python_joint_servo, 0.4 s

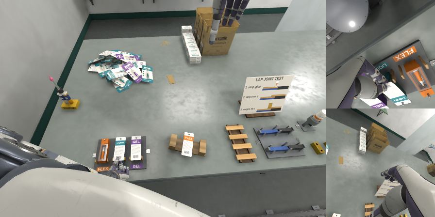R joints 115 7 -91 82 -102 85 -105, 583 68 581, 0 0 -100, 100 0 0, 96, tips 15 -12 123, 21 106 124, 4 106 125, -13 107 122, -28 104 102. L joints 8 61 -88 118 -21 -70 -48, 257 323 57, 81 46 -37, 26 30 92, 0, tips 15 -40 125, 24 -50 126, 6 -54 125, -10 -42 58, -22 -41 53. Torso joints 896. Base. Camera 118 30 799, 55 24 -80, 40 -92 0
right.servo_j([2.003, 0.129, -1.593, 1.423, -1.773, 1.492, -1.837])
right.gripper.move(0.096)
right.move_thumb(0.015, -0.012, 0.123)
right.move_index(0.021, 0.106, 0.124)
right.move_middle(0.004, 0.106, 0.125)
right.move_ring(-0.013, 0.107, 0.122)
right.move_little(-0.028, 0.104, 0.102)
left.servo_j([0.138, 1.059, -1.529, 2.059, -0.369, -1.214, -0.842])
left.gripper.move(0.000)
left.move_thumb(0.015, -0.040, 0.125)
left.move_index(0.024, -0.050, 0.126)
left.move_middle(0.006, -0.054, 0.125)
left.move_ring(-0.010, -0.042, 0.058)
left.move_little(-0.022, -0.041, 0.053)
torso.move(0.896)
base.move(0.000, 0.000, 0.000)

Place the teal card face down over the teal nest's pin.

right.servo_j([2.003, 0.129, -1.593, 1.422, -1.773, 1.492, -1.837])
left.servo_j([0.135, 1.044, -1.529, 2.028, -0.373, -1.198, -0.835])
left.move_thumb(0.018, -0.050, 0.122)
left.move_index(0.024, -0.050, 0.125)
left.move_middle(0.006, -0.052, 0.124)
left.move_ring(-0.011, -0.042, 0.057)
left.move_little(-0.021, -0.041, 0.053)
